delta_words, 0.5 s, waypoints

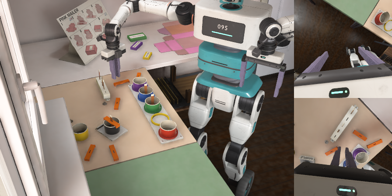R -190 956 1566, 0 100 0, 66 0 75, 19. L 426 781 1157, 0 100 0, -84 0 55, 128. Base. Camera 1079, -2 58 82, 100 3 0

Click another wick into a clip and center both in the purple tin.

R left 74 down 16 away 22 cw 29 tipleft 1 B500500500
